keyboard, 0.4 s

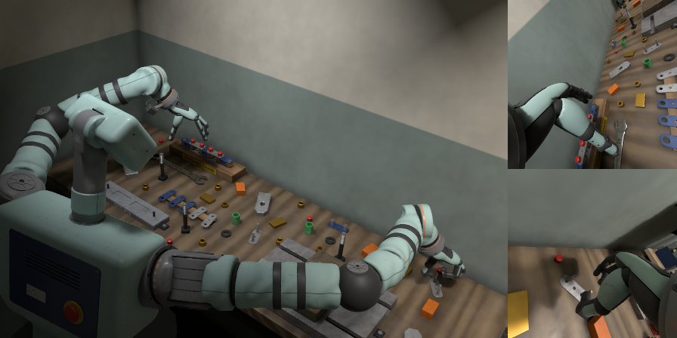R 493 902 922, 0 100 -1, 100 0 -9, 22, tips 14 16 91, 14 63 91, 5 37 63. L -159 769 1334, 0 100 0, -99 0 -13, 81, tips 13 10 103, 18 -89 104, 3 -90 105. Base. Camera 942, 2 55 84, 100 -4 0

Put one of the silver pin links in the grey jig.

R> f37 w5 q1 x3 thumb 0 2 0 index 0 -2 0
